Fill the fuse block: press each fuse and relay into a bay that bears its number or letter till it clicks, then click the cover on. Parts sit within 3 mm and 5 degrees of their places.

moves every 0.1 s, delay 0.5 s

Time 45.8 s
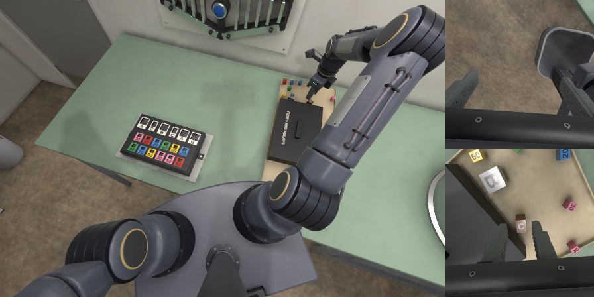C566 R591670388500600500572500570032e581561329 L374599256500600500594500535110e426542196 E485566

R507523494
R503520497
R501519498
R502520499
hold
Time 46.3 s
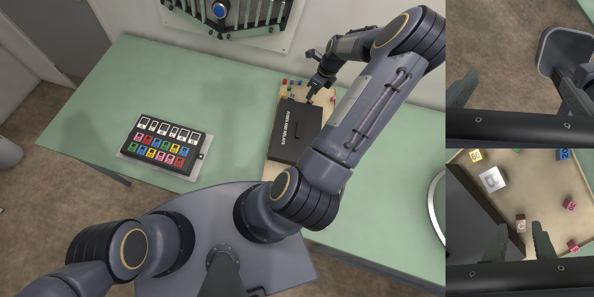C566 R591671388500600500571500570032e581562329 L374599256500600500594500535110e426542197 E485566

hold
hold
hold
R501509498
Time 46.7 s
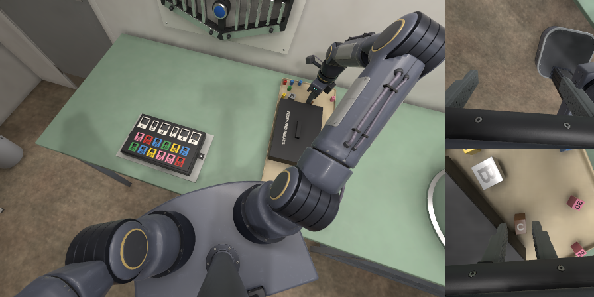C566 R593676388499600500572500570032e583565331 L374599256500600500594500535110e426542197 E485566

R501500497
R501494497
R501490499502500499491
R499491501
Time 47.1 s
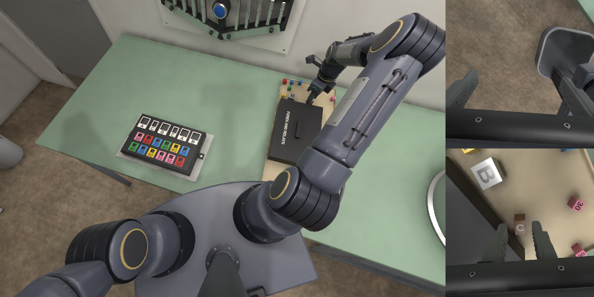C566 R593676388499600498571502570032e583566332 L374599256500600500594500535110e426542197 E485566

R499494502
hold
hold
hold
